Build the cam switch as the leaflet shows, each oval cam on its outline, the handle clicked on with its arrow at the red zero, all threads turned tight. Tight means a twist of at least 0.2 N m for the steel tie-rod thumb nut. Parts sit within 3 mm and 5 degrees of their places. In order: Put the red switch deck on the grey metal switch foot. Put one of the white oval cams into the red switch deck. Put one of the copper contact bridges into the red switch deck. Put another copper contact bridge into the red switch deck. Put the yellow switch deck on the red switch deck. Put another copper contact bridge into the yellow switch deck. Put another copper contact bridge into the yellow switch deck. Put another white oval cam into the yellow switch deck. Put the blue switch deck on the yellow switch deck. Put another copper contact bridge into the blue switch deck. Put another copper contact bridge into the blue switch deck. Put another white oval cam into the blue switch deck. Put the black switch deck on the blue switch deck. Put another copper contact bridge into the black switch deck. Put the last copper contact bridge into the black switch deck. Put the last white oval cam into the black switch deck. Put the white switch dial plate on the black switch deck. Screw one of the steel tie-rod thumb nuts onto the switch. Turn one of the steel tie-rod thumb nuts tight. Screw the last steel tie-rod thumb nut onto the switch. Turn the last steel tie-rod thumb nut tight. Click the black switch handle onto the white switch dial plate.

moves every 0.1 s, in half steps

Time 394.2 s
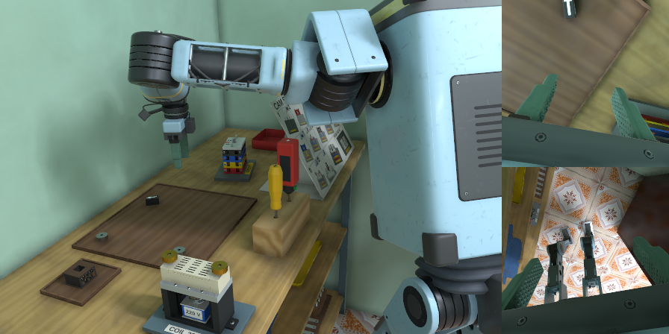C524 R625573539500600501598500518110e692553550 L446619525501600499510501599060e454536456

L424524404498496501500
L423524402500496500493
L423524402e515590412
L421524404501496502493e520570428
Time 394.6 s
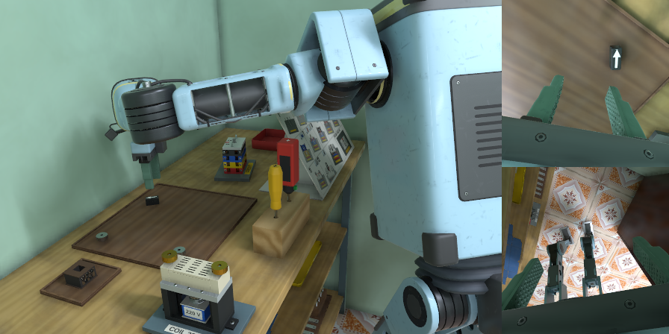C524 R625573539500600501598500518110e692553549 L430624505501600500508500600046e455555435

L421524404
L422524401499496503494
L421522404
L427526409500498500495
